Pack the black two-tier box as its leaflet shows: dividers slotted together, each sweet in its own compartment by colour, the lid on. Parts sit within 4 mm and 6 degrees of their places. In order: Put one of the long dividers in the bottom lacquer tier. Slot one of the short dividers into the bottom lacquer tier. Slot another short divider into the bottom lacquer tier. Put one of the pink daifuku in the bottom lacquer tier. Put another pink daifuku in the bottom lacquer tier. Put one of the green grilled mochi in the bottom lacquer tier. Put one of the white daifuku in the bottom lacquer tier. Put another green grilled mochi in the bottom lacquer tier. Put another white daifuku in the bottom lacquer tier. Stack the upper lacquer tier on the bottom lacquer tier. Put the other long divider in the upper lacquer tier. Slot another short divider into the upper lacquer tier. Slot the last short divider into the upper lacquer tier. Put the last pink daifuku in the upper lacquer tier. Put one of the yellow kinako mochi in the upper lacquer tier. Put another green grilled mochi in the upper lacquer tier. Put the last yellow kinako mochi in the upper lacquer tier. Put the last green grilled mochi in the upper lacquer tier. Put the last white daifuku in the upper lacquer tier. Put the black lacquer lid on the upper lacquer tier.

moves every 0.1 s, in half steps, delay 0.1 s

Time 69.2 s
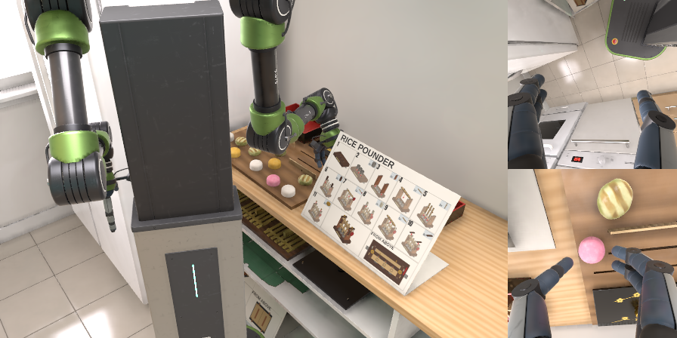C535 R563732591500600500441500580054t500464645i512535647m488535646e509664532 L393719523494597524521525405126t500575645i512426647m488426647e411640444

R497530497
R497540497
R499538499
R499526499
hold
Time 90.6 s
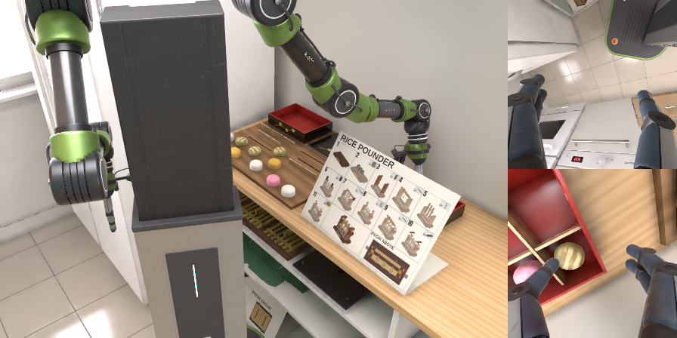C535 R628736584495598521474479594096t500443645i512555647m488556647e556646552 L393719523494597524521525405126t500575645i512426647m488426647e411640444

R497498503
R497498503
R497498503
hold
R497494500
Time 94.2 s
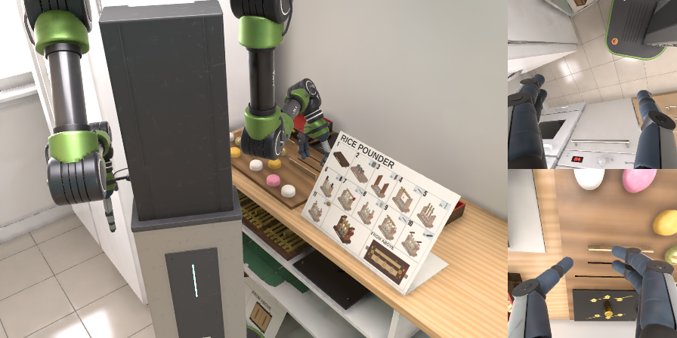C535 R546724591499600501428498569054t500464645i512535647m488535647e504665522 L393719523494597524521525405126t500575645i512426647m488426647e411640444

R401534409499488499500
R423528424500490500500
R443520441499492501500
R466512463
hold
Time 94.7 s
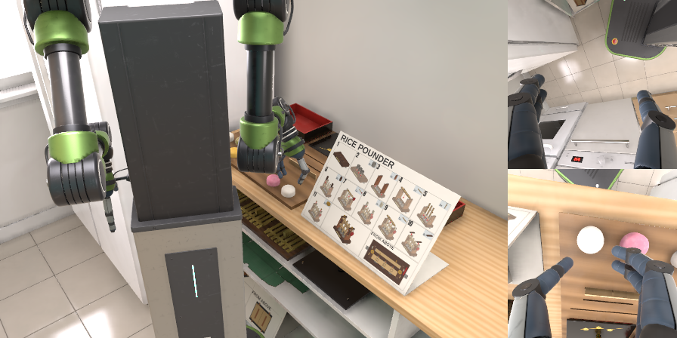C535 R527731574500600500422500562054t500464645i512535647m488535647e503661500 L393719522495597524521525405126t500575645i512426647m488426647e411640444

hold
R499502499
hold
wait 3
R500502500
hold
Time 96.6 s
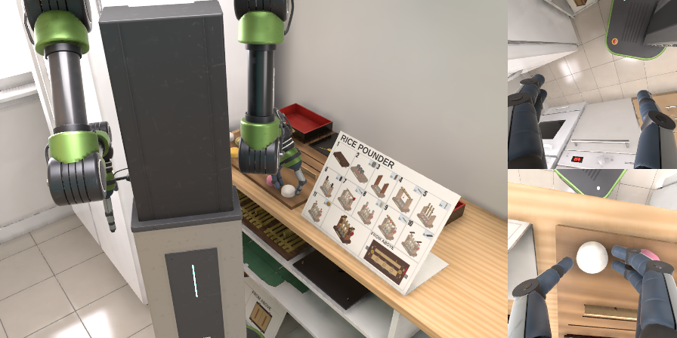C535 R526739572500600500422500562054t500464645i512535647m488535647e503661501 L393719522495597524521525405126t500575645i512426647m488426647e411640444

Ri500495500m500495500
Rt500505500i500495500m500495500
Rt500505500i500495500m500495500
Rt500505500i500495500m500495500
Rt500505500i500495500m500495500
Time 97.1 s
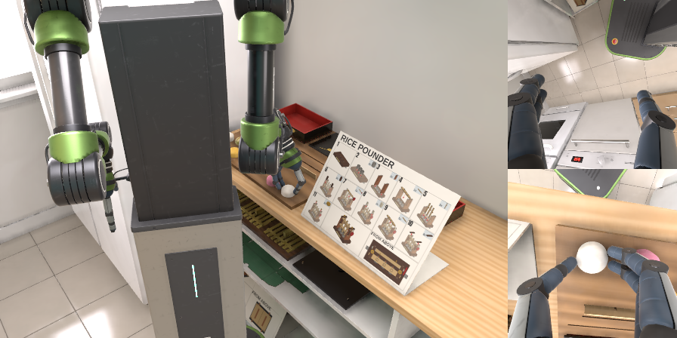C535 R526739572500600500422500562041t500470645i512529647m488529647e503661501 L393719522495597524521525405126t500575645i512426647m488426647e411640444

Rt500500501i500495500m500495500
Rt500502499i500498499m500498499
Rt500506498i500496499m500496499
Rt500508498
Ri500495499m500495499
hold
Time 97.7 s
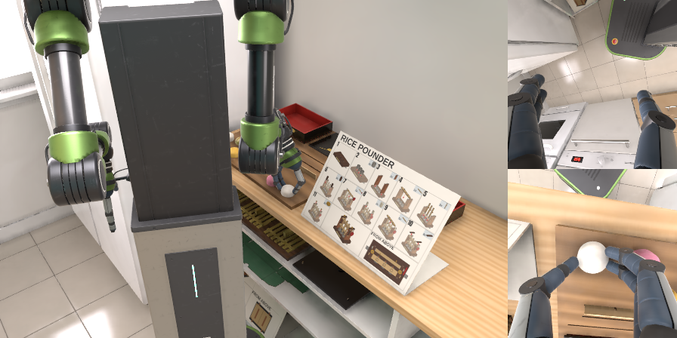C535 R526739572500600500422500562036t500473645i512526647m488526647e503661501 L393719522495597524521525405126t500575645i512426647m488426647e411640444

R500500500
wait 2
R500490500
R501478501
R505460506
R512444513500496500500
R534428534500490500500
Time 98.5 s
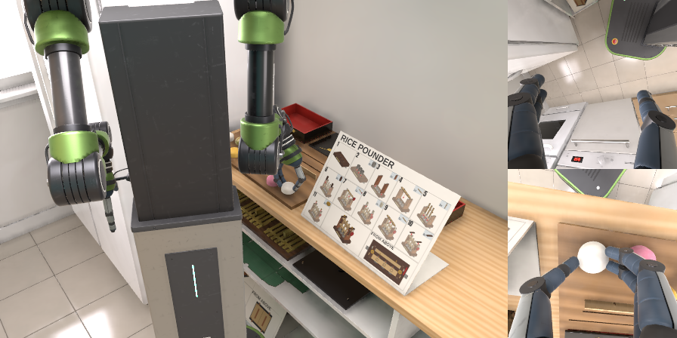C535 R527734573500600500421500562036t500473645i512526647m488526647e502661500 L393719522495597524521525405126t500575645i512426647m488426647e411640444

R558416558497484500500
R584410572496482498500
R604408573493480498500
R617404564493482498500
R626402550492484500500
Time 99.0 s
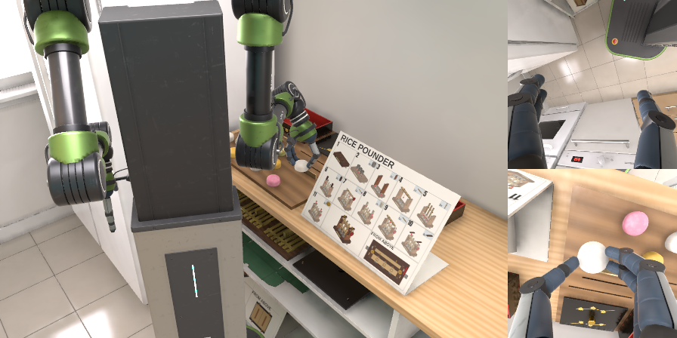C535 R542717585500600498415501552036t500473645i512526647m488526647e502664514 L393719523495597524521525405126t500575645i512426647m488426647e411640444

R633400533492486500500
R635400515491490502500
R640406494496492504500
R646418476497494506500
R651440458500496506500
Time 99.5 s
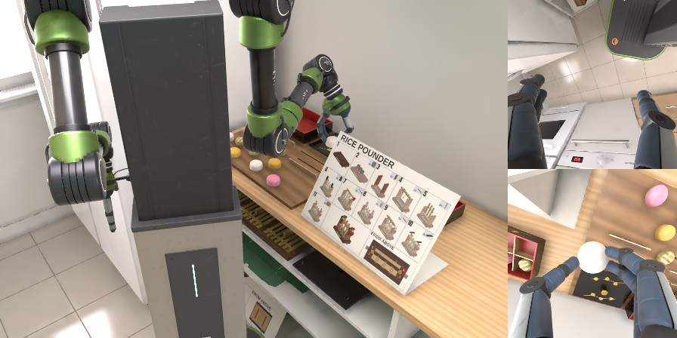C535 R569698588497600493411501546036t500473645i512526647m488526647e509664531 L393719523495597524521525405126t500575645i512426647m488426647e411640444

R653462442503496503500
R651486431504498502500
R648504422507498499500
R643520416509498498500
R640534413509498498500
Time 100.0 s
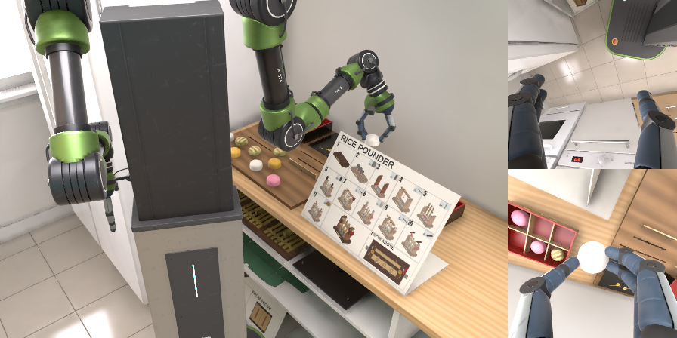C535 R596695577495600496410497544036t500473645i512526647m488526647e518663536 L393719523495597524521525405126t500575645i512426647m488426647e411640444

R636546412509498498500
R633556414509498498500
R630568417507498496500
R627576420507498496500
R622586427
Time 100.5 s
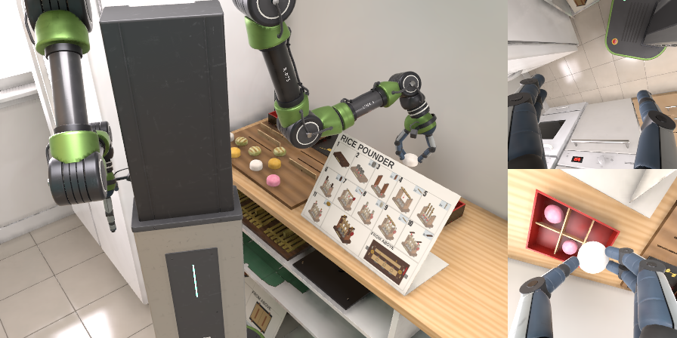C535 R624705561495600501410495542036t500473645i512526647m488526647e530661536 L393719523495597524521525405126t500575645i512426647m488426647e411640444

R618592433503500494500
R606598444502502493500
R589598455499502493500
R567586469498502491500
R545568481
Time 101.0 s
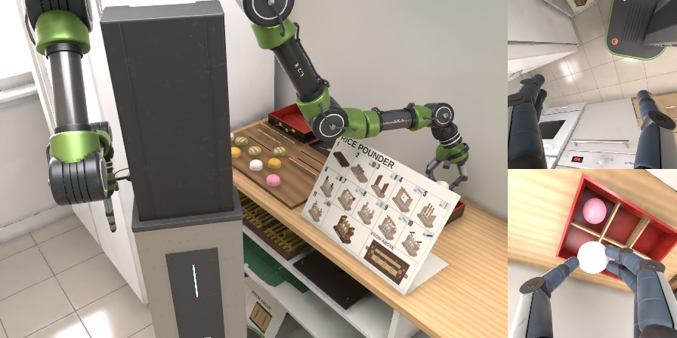C535 R647725548498600501410497543036t500473645i512526647m488526647e550653536 L394719522494597524521525405126t500575645i512426647m488426647e411640445

R524544491
hold
hold
R497502500499500499500
hold
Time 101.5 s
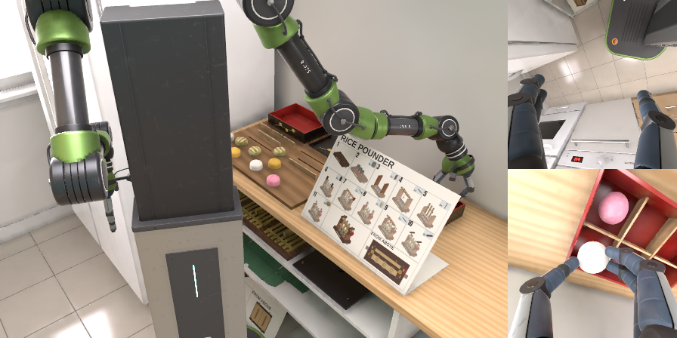C535 R651730547500600501410499543036t500473645i512526647m488526647e554651536 L393719523494597524521525405126t500575645i512426647m488426647e411640445

hold
R499498501
R499498501
hold
hold
R499496501
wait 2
R496512504
R494528505
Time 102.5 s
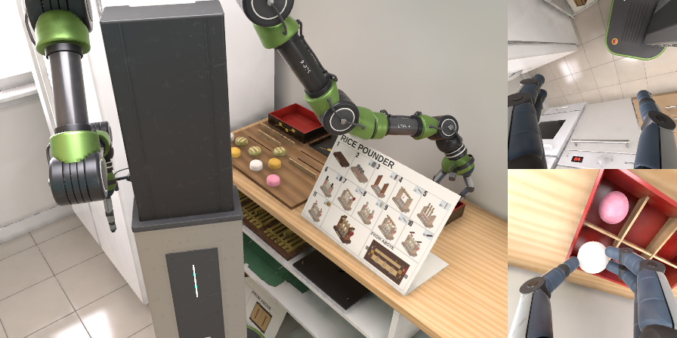C535 R651730547500600500410500543036t500473645i512526647m488526647e554650536 L393719522494597524521525405126t500575645i512426647m488426647e411640444

R494538505
R496540504t500505499i500496499m500496499
R496528501t500502500i500499500m500499500
Rt500499500i500501500m500501500
Rt500498500i500502500m500502500
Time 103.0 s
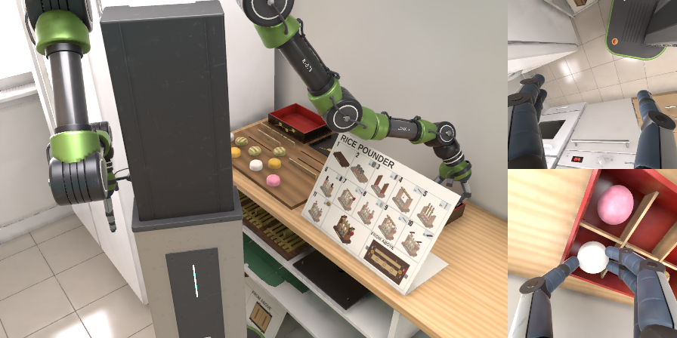C535 R650737548500600500410500543036t500473645i512526647m488527647e557649537 L393719523494597524521525405126t500575645i512426647m488426647e411640444

Rt500498500i500502500m500502500
hold
hold
hold
hold
R497488500
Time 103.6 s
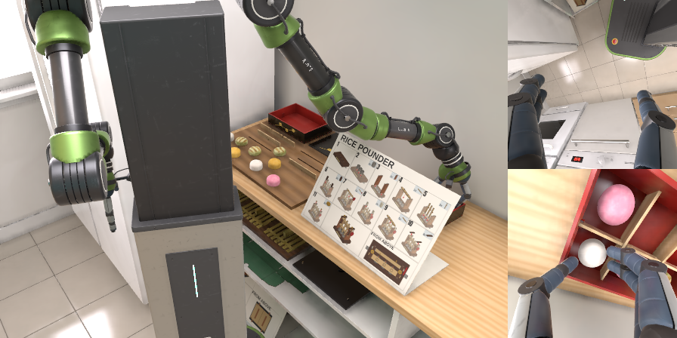C535 R650737548500600500410500543041t500471646i512528647m488529647e557649537 L393719523494597524521525405126t500575645i512426647m488426647e411640444

R497476500t500496500i500504500m500503500
R499454501t500493500i500507500m500507500
R495434507500502500500
R482414530498502504500
R462400556497504508500
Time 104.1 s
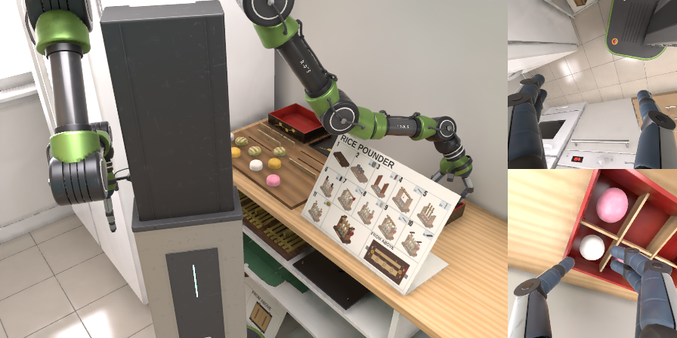C535 R650728549500600500410500543053t500464646i512534647m488535647e553651537 L393719522494597524521525405126t500575645i512426647m488426647e411640444

R438402586497504514500
R416414604497504514500
R397432613497504514500
R381450613
R370464610
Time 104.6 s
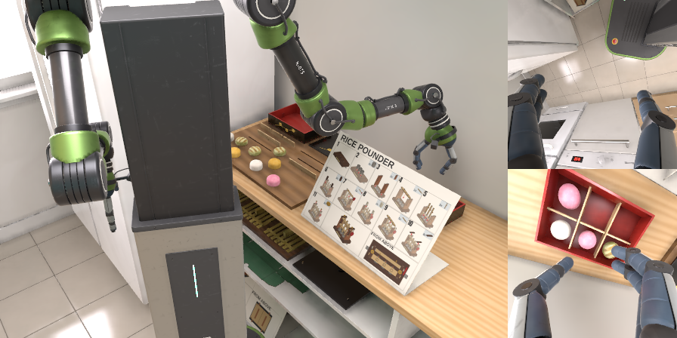C535 R634712568492600498411494546054t500464646i512535647m488535647e544655542 L393719523494597524521525405126t500575645i512426647m488426647e411640444

R362478607499500501500
R356490601500500500500
R352500596500500497500
R351508592502498496500
R350514591502498496500
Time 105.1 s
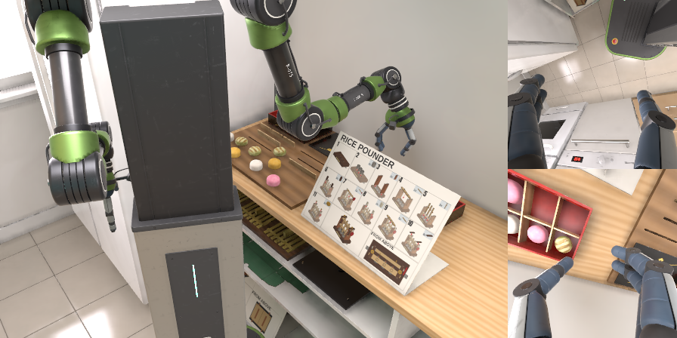C535 R609710587493600497411495546054t500464646i512535647m488535647e531659544 L393719523494597524521525405126t500575645i512426647m488426647e411640444

R351518589502498496500
R350522588502498496500
R350528585500498494500
R350530585500496494500
R350534582500496494500
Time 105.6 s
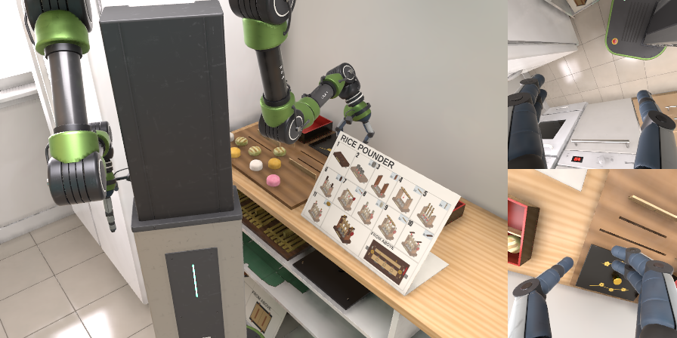C535 R577715606498600498410499544054t500464646i512535647m488535647e516663542 L393719523494597524521525405126t500575645i512426647m488426647e411640444

R350536582502496496500
R349538581502498496500
R350540579502498496500
R352546581502496496500
R355550578500496497500
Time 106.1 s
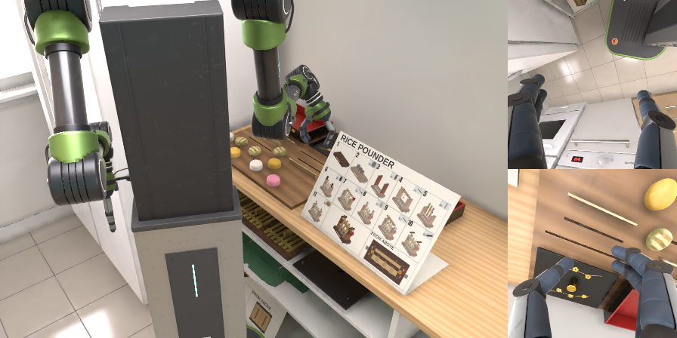C535 R548723622503600498409503542054t500464646i512535647m488535647e511662547 L393719523494597524521525405126t500575645i512426647m488426647e411640444

R362552574500496497500
R374552566500498497500
R398546552500498497500
R423536537500498497500
R452522522
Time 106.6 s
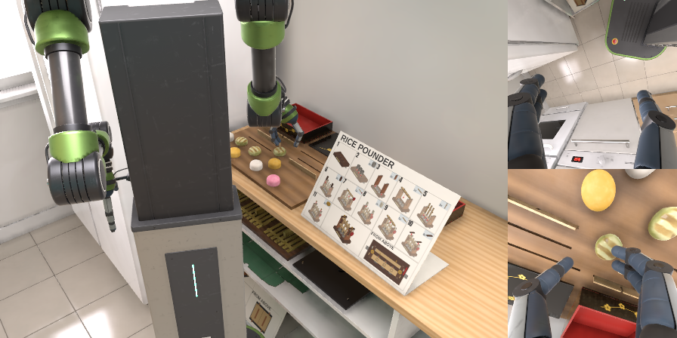C535 R526732634505600498409506541054t500464646i512535647m488535647e507659557 L393719523495597524521525405126t500575645i512426647m488426647e411640444

hold
R491504502
hold
hold
hold
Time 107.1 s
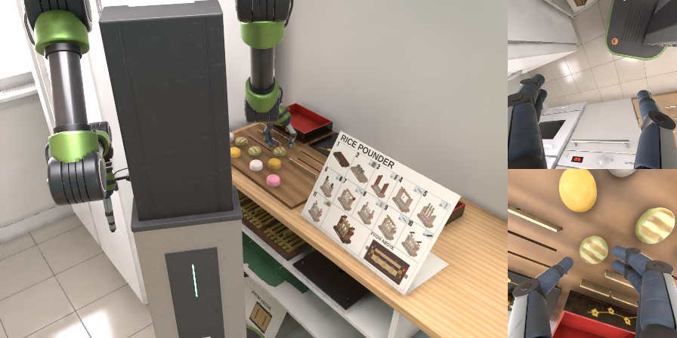C535 R522734636506600498409506540054t500464646i512535647m488535647e505658561 L393719523495597524521525405126t500575645i512426647m488426647e411640444

hold
hold
R500498497
R502500496
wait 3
R496512496
R493526493500500503500
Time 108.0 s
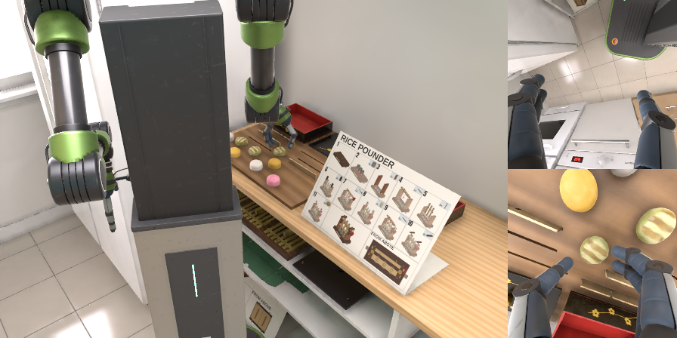C535 R522734636506600498409506540054t500464646i512535647m488535647e505658561 L393719523495597524521525405126t500575645i512426647m488426647e411640444

R493534493
R497532494
R499522496
hold
hold
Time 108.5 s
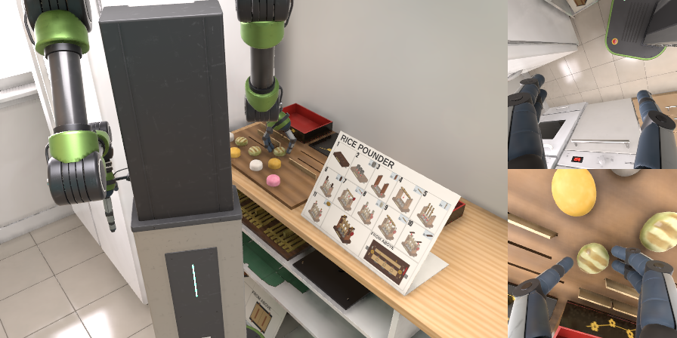C535 R521740635505600498408505540054t500464646i512535647m488535647e505657562 L393719523495597524521525405126t500575645i512426647m488426647e411640444

Rt500504500i500496500m500495500
Rt500505500i500495500
R500498500t500505500i500495500m500495500
Rt500505500i500495500m500494500
Rt500505500i500494500m500494500
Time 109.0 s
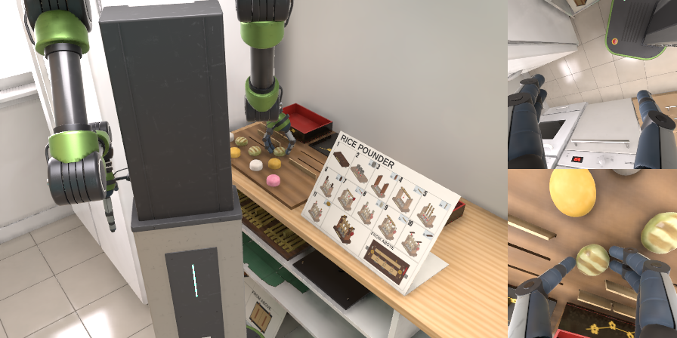C535 R521740635504600498408505540045t500468646i512531647m488531647e505657562 L393719523495597524521525405126t500575645i512426647m488426647e411640444

Rt500501500i500494500m500499500
Rt500501500i500499500m500498500
Rt500505499i500498499m500496499
Rt500508498i500497498m500494498
Ri500495498
Ri500495499m500494498
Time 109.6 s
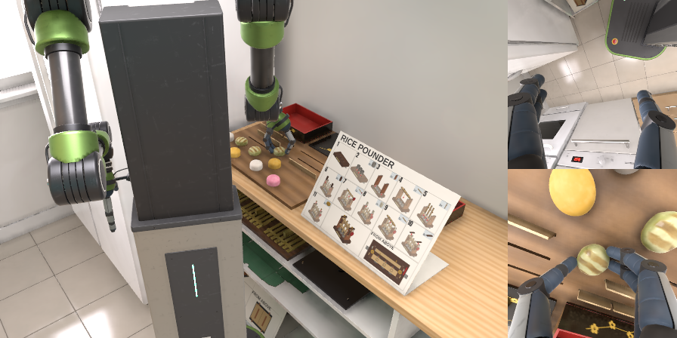C535 R521740635504600498408505540041t500470646i512528647m488529647e505657562 L393719523495597524521525405126t500575645i512426647m488426647e411640444

Rm500494499
hold
hold
R500490497
R500478497
